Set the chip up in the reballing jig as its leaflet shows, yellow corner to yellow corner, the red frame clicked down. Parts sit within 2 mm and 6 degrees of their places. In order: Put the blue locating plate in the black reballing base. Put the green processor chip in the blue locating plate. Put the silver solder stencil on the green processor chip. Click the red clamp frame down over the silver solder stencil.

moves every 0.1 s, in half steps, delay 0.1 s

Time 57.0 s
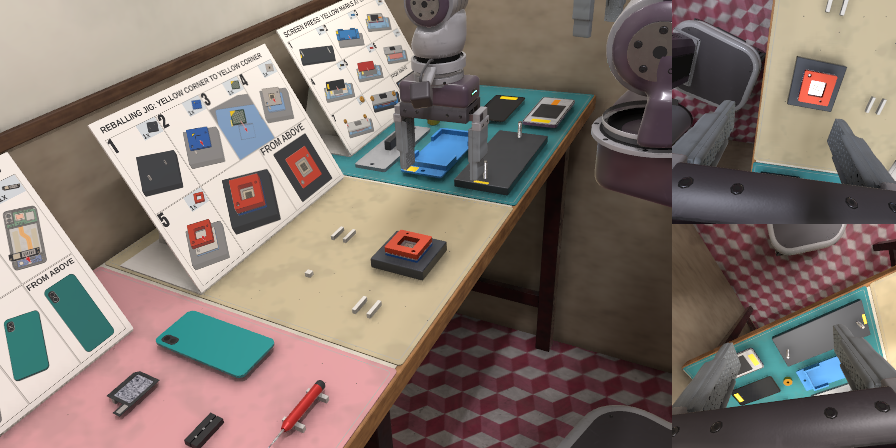C530 R604576524501600499426500433094e644475489 L526599452500600500416500554094e557482434

done
